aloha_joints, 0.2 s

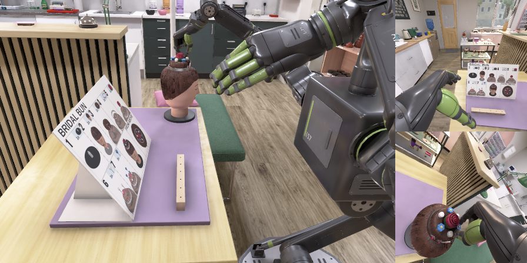R joints 142 71 -113 85 76 -91 31, 465 -526 1026, -4 -11 -99, 89 -45 2, 4, tips 15 34 124, 15 61 125, 7 45 63, -10 43 56, -22 42 51. L joints 120 52 -52 122 92 -103 105, 357 148 1140, 30 -52 -80, -92 -37 -10, 96, tips 15 12 123, 21 -106 124, 4 -106 125, -13 -107 122, -28 -104 102. Torso joints 228. Base. Camera 471 631 1285, -6 -88 -47, -100 5 3
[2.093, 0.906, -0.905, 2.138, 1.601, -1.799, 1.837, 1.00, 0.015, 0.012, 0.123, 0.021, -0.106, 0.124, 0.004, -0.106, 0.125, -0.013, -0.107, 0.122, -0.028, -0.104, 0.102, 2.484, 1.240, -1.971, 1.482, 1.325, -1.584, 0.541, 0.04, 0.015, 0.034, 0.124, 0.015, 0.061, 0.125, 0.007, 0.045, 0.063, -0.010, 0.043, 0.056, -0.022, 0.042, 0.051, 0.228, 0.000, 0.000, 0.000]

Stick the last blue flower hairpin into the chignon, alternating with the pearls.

[2.093, 0.905, -0.905, 2.137, 1.601, -1.799, 1.837, 1.00, 0.015, 0.012, 0.123, 0.021, -0.106, 0.124, 0.004, -0.106, 0.125, -0.013, -0.107, 0.122, -0.028, -0.104, 0.102, 2.482, 1.240, -1.971, 1.478, 1.327, -1.584, 0.537, 0.07, 0.015, 0.031, 0.124, 0.016, 0.063, 0.125, 0.007, 0.045, 0.063, -0.010, 0.043, 0.056, -0.021, 0.041, 0.051, 0.228, 0.000, 0.000, 0.000]
